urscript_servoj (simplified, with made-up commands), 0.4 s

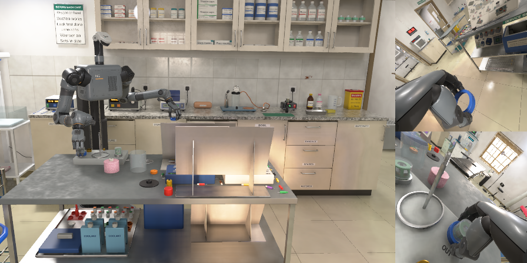R joints -18 13 -1 120 -10 -72 39, 435 -381 64, 0 0 -100, 82 -57 0, 49, tips 17 14 123, 27 80 125, 6 79 125, -13 42 57. L joints -44 19 41 129 55 -66 -19, 241 545 113, -1 0 -100, -99 -16 1, 50, tips 16 -13 123, 27 -80 125, 6 -79 124, -14 -43 56. Torso joints 768. Base. Camera 2199 -1276 656, -66 71 -24, 73 68 2
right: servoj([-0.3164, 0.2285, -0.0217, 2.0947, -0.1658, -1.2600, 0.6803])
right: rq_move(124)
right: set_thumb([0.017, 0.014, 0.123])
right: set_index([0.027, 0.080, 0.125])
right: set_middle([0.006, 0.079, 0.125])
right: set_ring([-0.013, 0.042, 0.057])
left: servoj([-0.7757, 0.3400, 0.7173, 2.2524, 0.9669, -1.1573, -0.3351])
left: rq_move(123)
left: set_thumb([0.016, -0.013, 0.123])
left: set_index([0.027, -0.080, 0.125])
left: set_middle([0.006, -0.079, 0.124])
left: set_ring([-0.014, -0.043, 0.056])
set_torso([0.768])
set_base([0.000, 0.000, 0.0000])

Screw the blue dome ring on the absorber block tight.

right: servoj([-0.3226, 0.2400, -0.0195, 2.1021, -0.1435, -1.2530, 0.6575])
right: rq_move(128)
right: set_thumb([0.017, 0.013, 0.123])
right: set_index([0.027, 0.081, 0.125])
right: set_middle([0.006, 0.080, 0.125])
right: set_ring([-0.014, 0.041, 0.057])
left: servoj([-0.7763, 0.3399, 0.7180, 2.2520, 0.9684, -1.1569, -0.3363])
left: rq_move(163)
left: set_thumb([0.018, -0.030, 0.121])
left: set_index([0.028, -0.072, 0.125])
left: set_middle([0.005, -0.070, 0.122])
left: set_ring([-0.013, -0.043, 0.056])
set_base([0.000, 0.000, 0.0003])
